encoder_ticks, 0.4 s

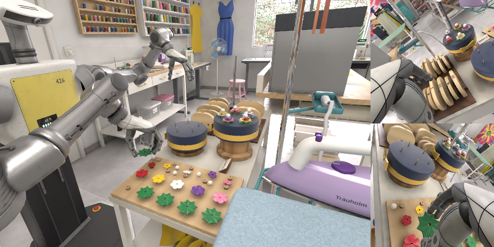R joints 70 38 -54 123 -123 84 -128, 466 30 109, -1 -1 -100, 77 64 -1, 46, tips 13 19 134, 26 82 135, 7 81 135, -11 45 61. L joints -10 79 50 113 -94 96 -168, 403 502 269, 0 0 -100, -100 0 0, 104, tips 9 10 133, 25 -112 135, 6 -113 135, -11 -113 131. Torso joints 576. Base. Camera 831 -468 452, -36 85 -38, 93 37 -5
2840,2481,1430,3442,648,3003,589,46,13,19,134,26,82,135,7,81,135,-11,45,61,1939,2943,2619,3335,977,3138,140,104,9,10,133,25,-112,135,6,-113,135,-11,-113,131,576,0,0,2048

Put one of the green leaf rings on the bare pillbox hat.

2930,2322,1424,3277,631,3027,590,32,14,31,132,25,74,134,7,75,133,-11,45,61,1940,2943,2620,3335,978,3139,141,104,9,10,133,25,-112,135,6,-113,135,-11,-113,131,576,0,0,2048
